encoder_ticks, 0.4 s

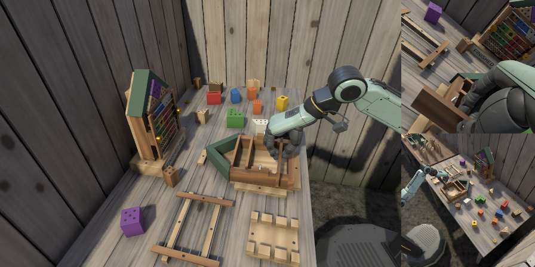R joints 7 -1 122 -7 -84 8, 541 -70 144, 0 -3 -100, 95 -30 1, 3, tips 19 46 148, 30 68 149, 8 68 150, -13 52 67. Torso joints 763. Base. Camera 738 463 637, 6 -80 -59, -99 -1 -10
2133,2035,3437,1964,1089,2134,3,19,46,148,30,68,149,8,68,150,-13,52,67,763,0,0,2048

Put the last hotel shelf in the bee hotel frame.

2253,2041,3417,2025,1114,2031,0,21,68,140,29,59,146,7,56,145,-13,52,67,763,0,0,2048
